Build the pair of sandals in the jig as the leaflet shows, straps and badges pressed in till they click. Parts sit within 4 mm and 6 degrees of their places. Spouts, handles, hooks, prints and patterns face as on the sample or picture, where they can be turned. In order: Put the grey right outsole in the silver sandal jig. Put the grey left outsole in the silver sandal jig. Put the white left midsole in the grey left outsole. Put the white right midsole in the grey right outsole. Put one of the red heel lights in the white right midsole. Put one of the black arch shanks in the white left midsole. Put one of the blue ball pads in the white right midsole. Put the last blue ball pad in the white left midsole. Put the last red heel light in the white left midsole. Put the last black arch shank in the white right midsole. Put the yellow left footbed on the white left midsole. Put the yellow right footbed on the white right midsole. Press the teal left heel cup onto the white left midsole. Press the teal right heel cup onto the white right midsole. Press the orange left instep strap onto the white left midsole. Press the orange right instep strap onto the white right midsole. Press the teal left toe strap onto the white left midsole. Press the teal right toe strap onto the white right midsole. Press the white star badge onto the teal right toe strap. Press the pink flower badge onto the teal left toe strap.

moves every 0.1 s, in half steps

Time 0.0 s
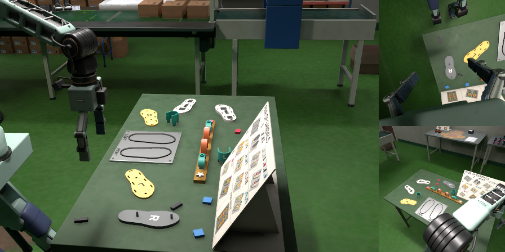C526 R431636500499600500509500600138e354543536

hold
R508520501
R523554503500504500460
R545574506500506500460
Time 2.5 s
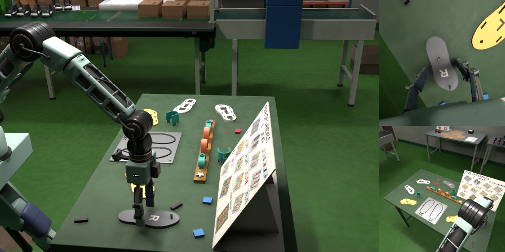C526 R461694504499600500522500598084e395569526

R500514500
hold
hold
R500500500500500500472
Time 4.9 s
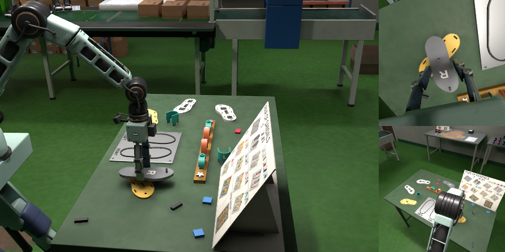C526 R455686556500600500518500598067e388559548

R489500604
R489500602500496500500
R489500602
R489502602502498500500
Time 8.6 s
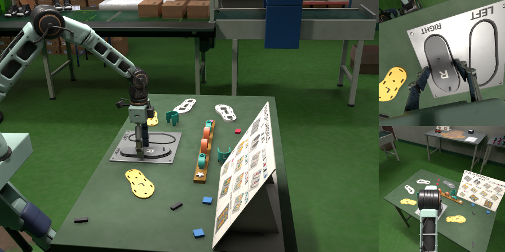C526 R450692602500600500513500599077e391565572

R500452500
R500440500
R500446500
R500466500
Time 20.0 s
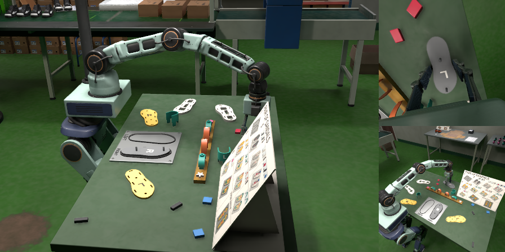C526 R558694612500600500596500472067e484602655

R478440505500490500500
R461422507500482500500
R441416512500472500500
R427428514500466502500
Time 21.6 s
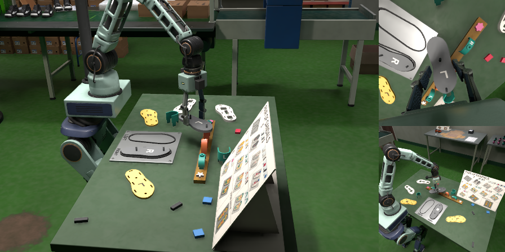C526 R497673625501600500575500566067e440549667

R421500514500462502500
R421500514502464502500
R419502515502464502500
R421510514500462502500
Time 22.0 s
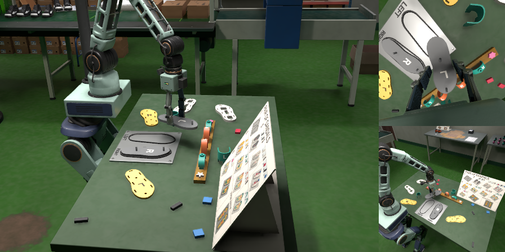C526 R479673628500600500553499585067e428544670

R421528514500462502500
R421548514500462502500
R425562514500464500500
R433564513498468500500
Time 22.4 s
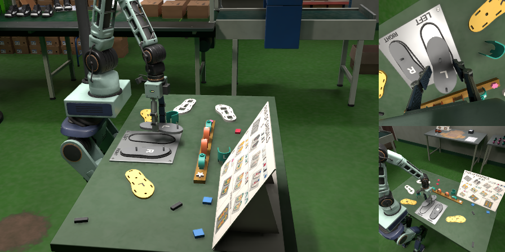C526 R462682632500600501527499596067e423543669

R447552511498476502500
R467534506500484502500
R484516502
hold
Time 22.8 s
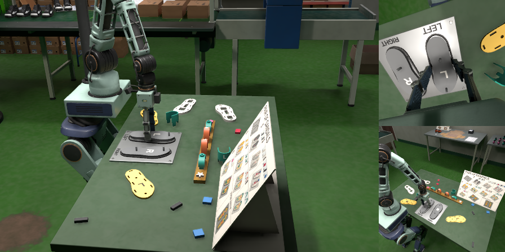C526 R454691633500600501514500599067e425544666

hold
hold
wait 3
R498500500
R498502500
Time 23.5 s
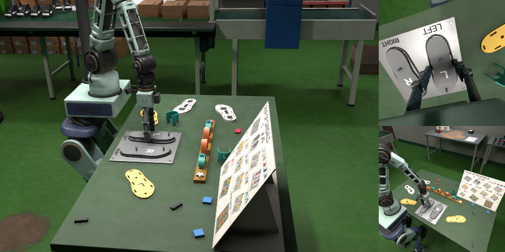C526 R454691633500600501514500599067e425544666

R498506500
R500506500
R500508500
R500508500
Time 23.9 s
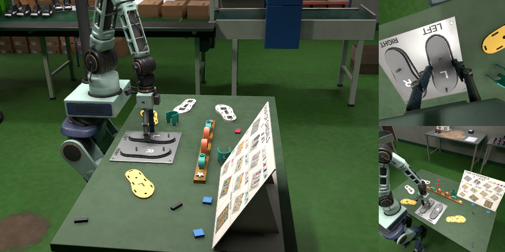C526 R454692633499600501514499599067e426545665

hold
hold
R500502502500500500511
hold
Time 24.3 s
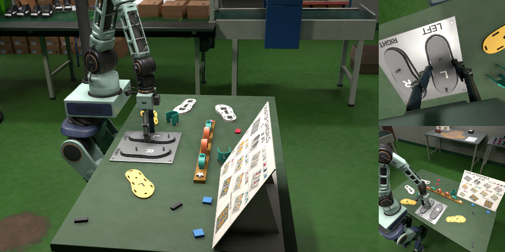C526 R454693633499600501514499599070e427545664

hold
hold
hold
hold
R500488500
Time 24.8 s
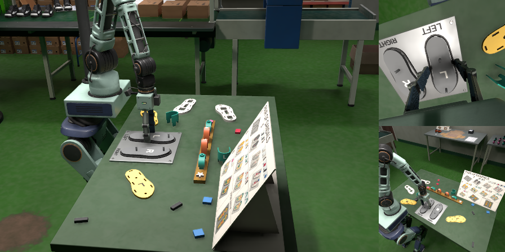C526 R454693634499600501514499599078e427545664

R500474502500502500496
R508454511500508500500
R515440522500514500500
R523446537500524500500
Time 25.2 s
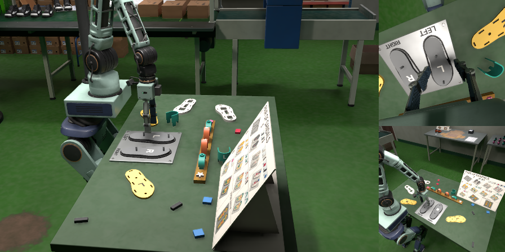C526 R456682637500600500522500598074e419542672

R531462550500532500500
R534482556500536500500
R534496558500536500500
R536500560502536500500
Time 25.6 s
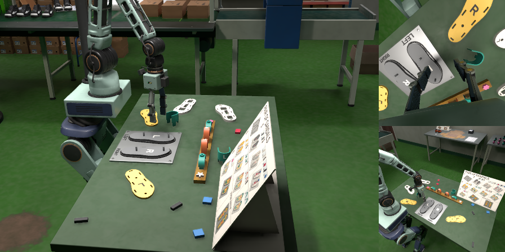C526 R464678649499600499547501588074e415541678

R536500562502538500500
R534500562502538498500
R534500562502538498500
R532500562502536500500
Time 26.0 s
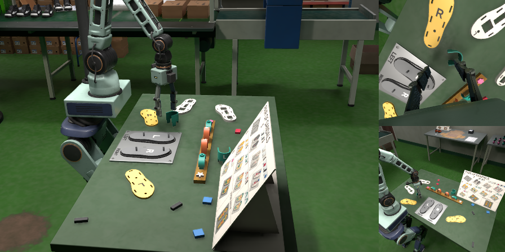C526 R471678663500600500570501571074e417541680

R531500565502536500500
R531500565502538498500
R529500565502538498500
R529500565502538500500
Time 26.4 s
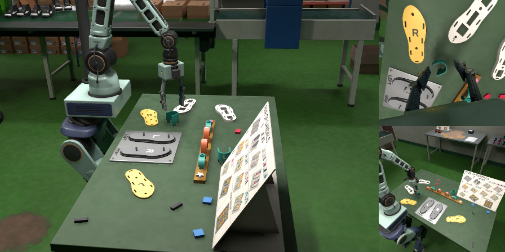C526 R478678677500600500587500549074e420541682

R527500565500536500500
R524500563500536500500
R525500565502538500500
R522500564502538500500
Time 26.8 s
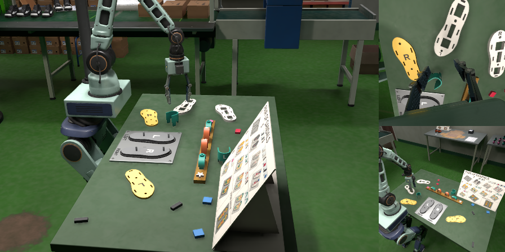C526 R484678691499600499597501522074e425542685

R522500564502538500500
R520500562502536498500
R520504562502536500500
R520512562502538500500
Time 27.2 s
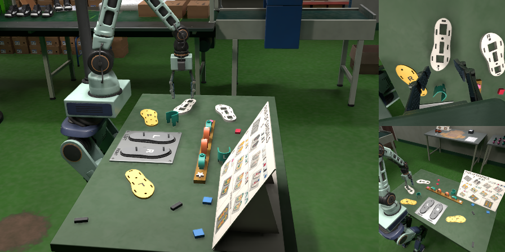C526 R488679705499600500600501495074e430544689

R520524560500538500500
R517538556500534500500
R517548552502532500500
R513542539502524498500
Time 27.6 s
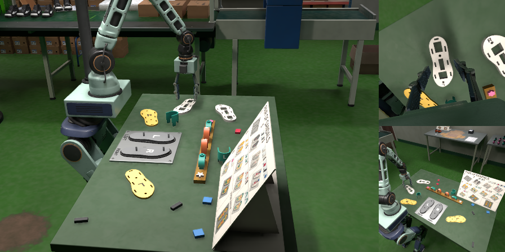C526 R492688717499600500595501470074e440548695

R509528525502516498500
R504512512
R500504502500502500500
hold
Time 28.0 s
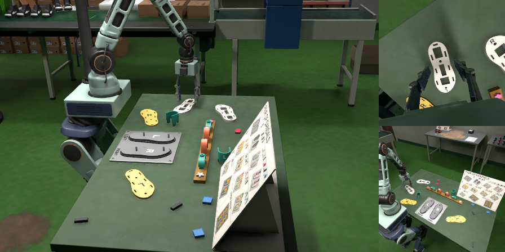C526 R493690719499600499594501465074e444550698

R500500500
hold
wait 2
R500508500
R498516502
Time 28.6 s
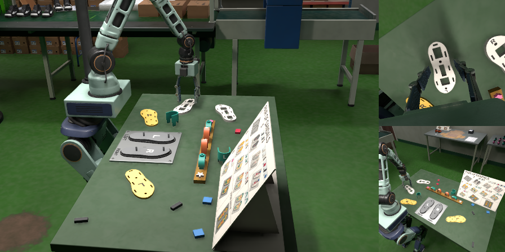C526 R493692719499600500594501465074e444550698

R498518502
R500516500
R500514500
R500508500
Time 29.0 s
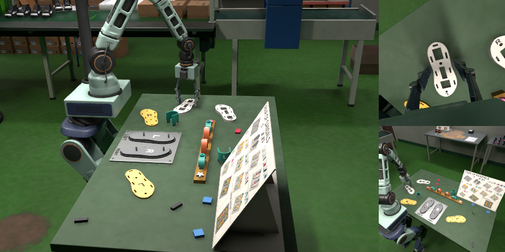C526 R493695719499600500594501465074e447552700

hold
hold
R502500500502500500472
hold
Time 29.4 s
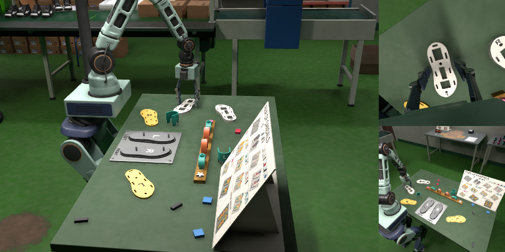C526 R493695719499600500594501465070e447552699

hold
hold
hold
hold
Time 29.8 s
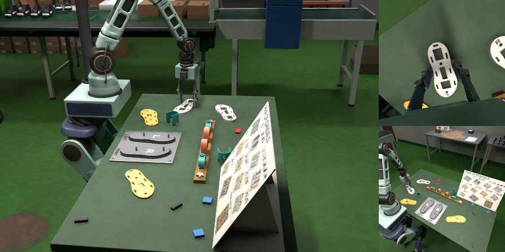C526 R493695719499600500594501465056e447552699

hold
hold
hold
hold
R498488498
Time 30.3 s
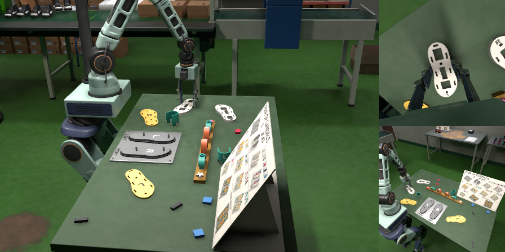C526 R493695719499600500594501465056e447552699

R497472496500496500500
R496446486500490500500
R494430472498482500500
R493432459498474500500
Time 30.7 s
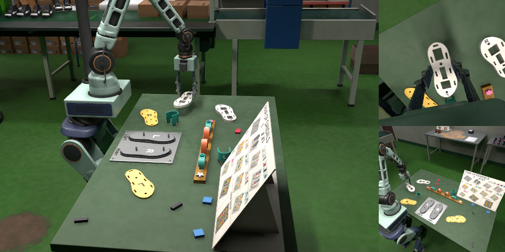C526 R492682715500600500597500475056e438547695

R489452449500468500500
R488472443500464502500
R488490441498464502500
R488500441498464500500
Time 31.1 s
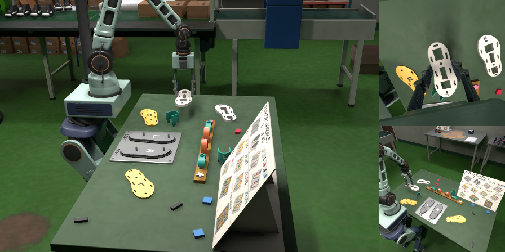C526 R489677702499600500600501501056e430544689

R488500439500464500500
R483500436500464500500
R483500436498464500500
R479500434498464500500
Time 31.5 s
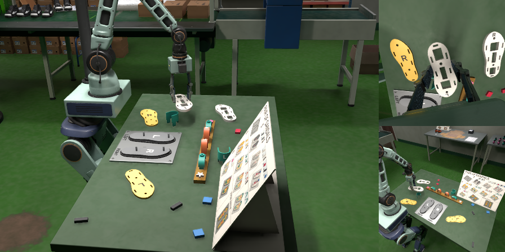C526 R486677688500600500596500529056e426542685

R477500432498462500500
R475500431498462500500
R473500431498464500500
R469500431500464500500
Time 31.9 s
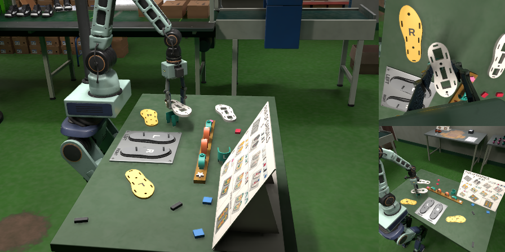C526 R480677673500600500584500554056e422541682

R467500434500464500500
R463500434498464500500
R461500434498462500500
R459500437498462500500
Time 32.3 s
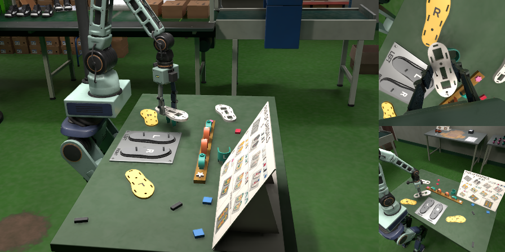C526 R471677659500600501566499575056e418541680

R457500437498462502500
R456500439498464502500
R454502441498464500500
R454508443498462500500
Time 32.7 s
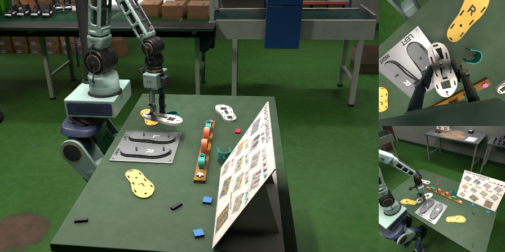C526 R461677646500600501542499591056e414540678

R455514447498462502500
R458524453498466502500
R460530459498468500500
R472526469498476500500
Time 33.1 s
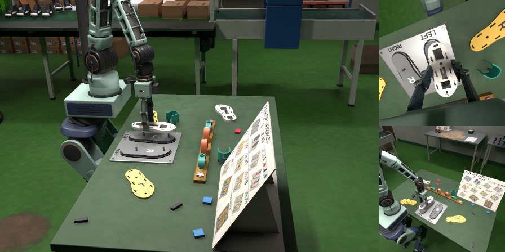C526 R452683636500600501518499598056e417541674

R483516480498484500500
R493508491
R497502496
hold
hold
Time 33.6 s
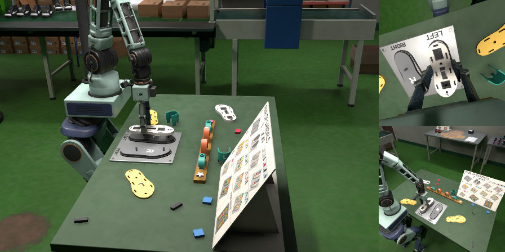C526 R451684634500600500514500599056e418542672

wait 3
R500502500
R498504500502500502500
R498506500
R500508498500500500500
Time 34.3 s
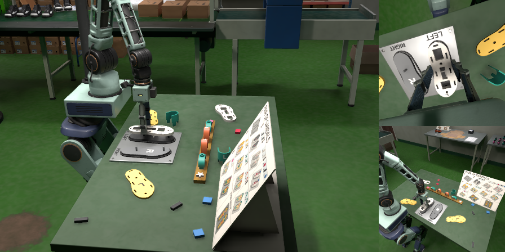C526 R451685634499600501514499599056e419542671

R500514498
R500520500
R500520500
R500516500e508504483
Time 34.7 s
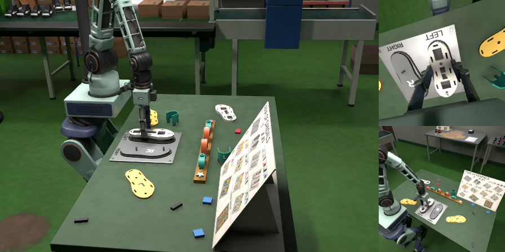C526 R451689634499600501514499599056e422543668

R500510500
R500506500
hold
hold
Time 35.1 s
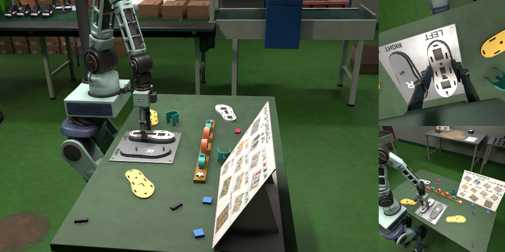C526 R451690634499600500514500599056e423543667

R500502500500500500510
hold
hold
hold
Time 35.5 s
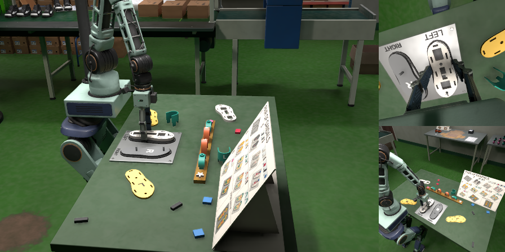C526 R451691634499600500514500599066e423544667

hold
hold
R500490500
R500478502
R505460505500496500500
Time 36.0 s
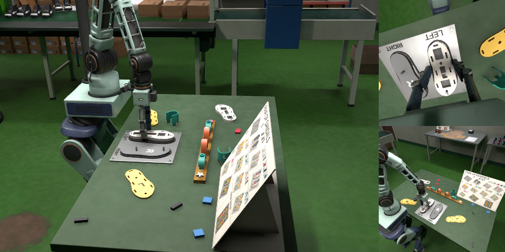C526 R451688634499600500514500599066e421543668

R515450510500490500508
R531454520500480500500
R546468528500472500500
R555484533502468500500
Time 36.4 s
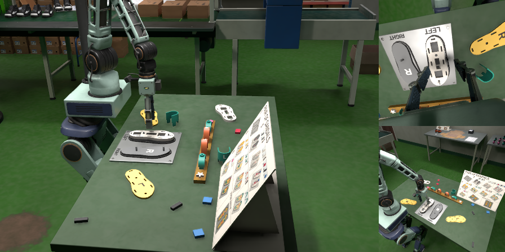C526 R457679638499600500500500600074e415541675

R559496535502466500500
R559502537500464500500
R560500539500462500500
R560500539500462500500
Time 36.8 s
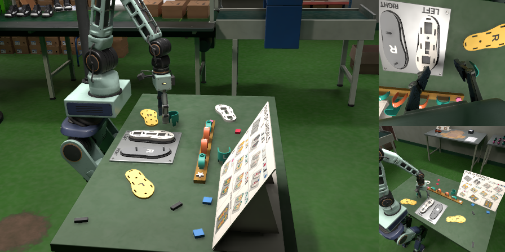C526 R470678646499600500472500596074e421542675

R559500535502464498500
R559500537502466498500
R559500537500464498500
R559500537500464500500
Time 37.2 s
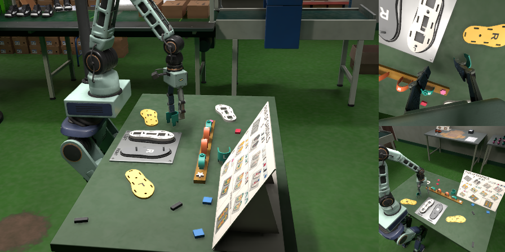C526 R483678654499600500447500585074e427543674

R557500537502464500500
R559500537502464498500
R557500537500464498500
R559500537500464500500
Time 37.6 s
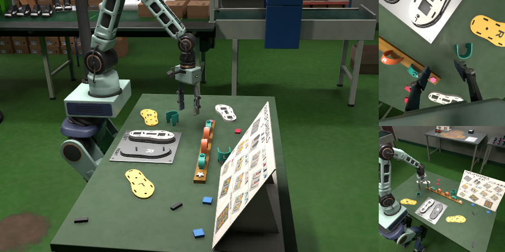C526 R496678662499600500426499567074e435546673

R559500537500464500500
R559500535500464500500
R559500537502464498500
R559500537502464498500
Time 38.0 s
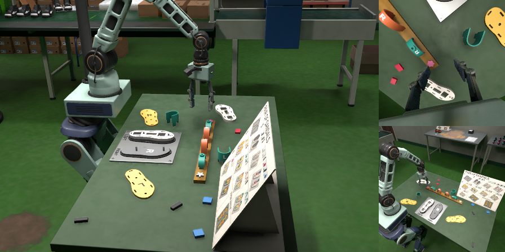C526 R509678670499600500410499544074e444550672

R559500537500464498500
R557500537500464500500
R559502537500464500500
R559512537500464498500
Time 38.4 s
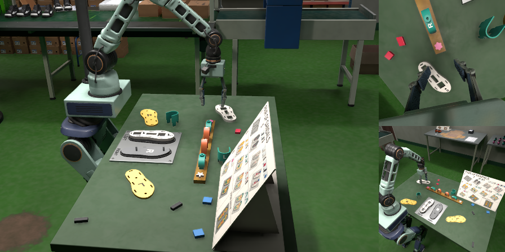C526 R522678678499600500402499517074e453555672

R559526537500464498500
R557542535500466498500
R553552531502468500500
R538542525502476500500
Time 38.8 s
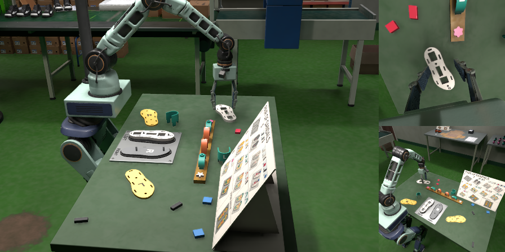C526 R535687685498600500400498491074e465565672

R524528515500486498500
R511512507499494496500
hold
hold
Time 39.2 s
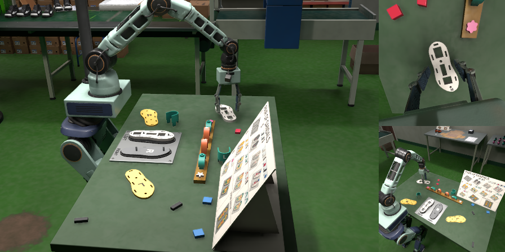C526 R538691687499600500401499484074e469569672

hold
hold
R500508500
R500516500
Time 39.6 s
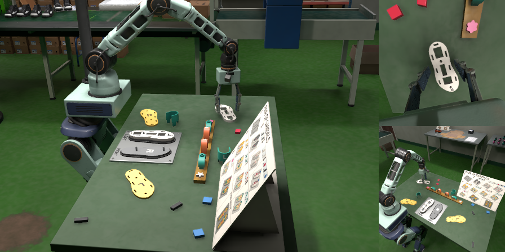C526 R538691687500600500401500484074e469569672

R500520500
R500518500
R500512500
R500506500
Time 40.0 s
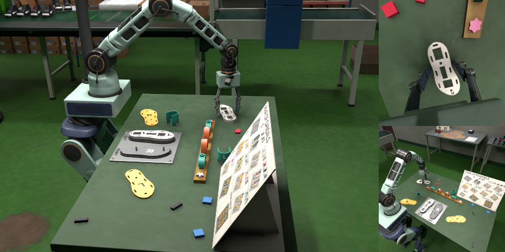C526 R538695687500600500401500484074e470570672

R500502500
R500502500500500500472
hold
hold
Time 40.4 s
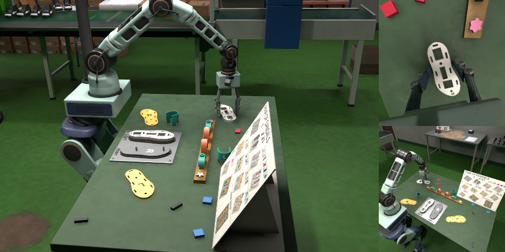C526 R538695687500600500401500484064e471571672

hold
hold
hold
hold
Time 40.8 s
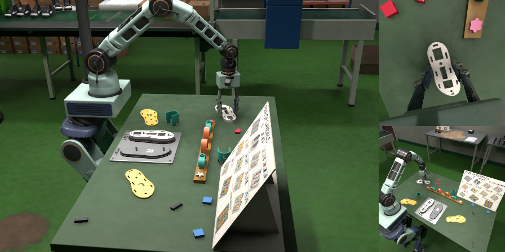C526 R538695687500600500401500484056e471571672

hold
R498486498500502500500
R493468493500504500500
R479444481500512500500
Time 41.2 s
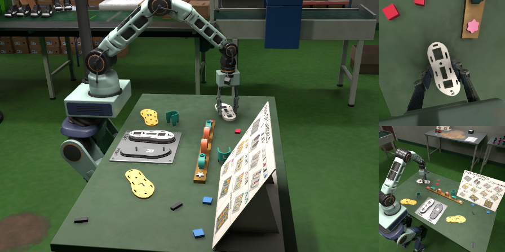C526 R537692687500600500401500486056e469569672

R463428466500522500500
R447428452500530502500
R440446445500534502500
R438468440500536502500
